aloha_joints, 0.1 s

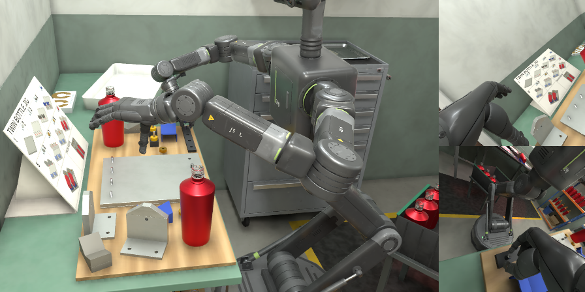R joints 73 71 -81 99 117 -93 -110, 338 -345 41, 0 0 -100, -71 71 0, 9, tips 15 30 125, 15 65 126, 7 43 74, -10 40 66, -22 39 60. L joints 94 68 -71 101 91 -44 8, 569 270 308, 37 -28 -89, -80 40 -46, 96, tips 15 12 123, 21 -106 124, 4 -106 125, -13 -107 122, -28 -104 102. Torso joints 253. Base. Camera 545 1196 762, -19 -87 -46, -98 19 5
[1.644, 1.193, -1.244, 1.763, 1.586, -0.768, 0.141, 1.00, 0.015, 0.012, 0.123, 0.021, -0.106, 0.124, 0.004, -0.106, 0.125, -0.013, -0.107, 0.122, -0.028, -0.104, 0.102, 1.278, 1.245, -1.408, 1.720, 2.037, -1.617, -1.915, 0.10, 0.015, 0.030, 0.125, 0.015, 0.065, 0.126, 0.007, 0.043, 0.074, -0.010, 0.040, 0.066, -0.022, 0.039, 0.060, 0.253, 0.000, 0.000, 0.000]

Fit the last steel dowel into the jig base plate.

[1.644, 1.193, -1.244, 1.763, 1.586, -0.768, 0.141, 1.00, 0.015, 0.012, 0.123, 0.021, -0.106, 0.124, 0.004, -0.106, 0.125, -0.013, -0.107, 0.122, -0.028, -0.104, 0.102, 1.278, 1.245, -1.407, 1.720, 2.037, -1.617, -1.915, 0.00, 0.015, 0.035, 0.125, 0.015, 0.059, 0.126, 0.007, 0.043, 0.074, -0.010, 0.040, 0.066, -0.021, 0.039, 0.060, 0.253, 0.000, 0.000, 0.000]
